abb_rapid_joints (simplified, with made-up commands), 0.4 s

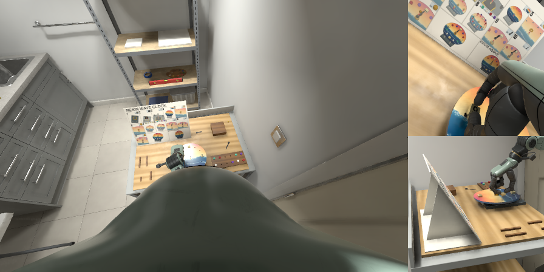R joints -25 -10 107 -14 -63 23, 483 161 86, 0 -1 -100, 100 9 0, 6, tips 22 37 129, 25 70 131, 8 54 76, -14 52 67. Torso joints 822. Base. Camera 99 -2 968, 53 -2 -85, -4 -100 0
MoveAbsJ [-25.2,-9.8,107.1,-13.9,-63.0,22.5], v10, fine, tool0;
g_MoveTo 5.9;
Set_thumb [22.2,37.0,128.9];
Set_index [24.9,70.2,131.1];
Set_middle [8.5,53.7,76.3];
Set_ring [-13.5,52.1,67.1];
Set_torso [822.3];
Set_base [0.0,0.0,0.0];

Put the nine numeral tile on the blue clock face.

MoveAbsJ [-25.0,-9.8,106.3,-13.6,-61.8,22.6], v20, fine, tool0;
g_MoveTo 0.0;
Set_thumb [23.1,46.1,124.8];
Set_index [26.1,61.8,126.8];
Set_middle [8.4,53.7,76.2];
Set_ring [-13.5,52.1,67.0];
Set_base [-0.1,0.0,0.0];
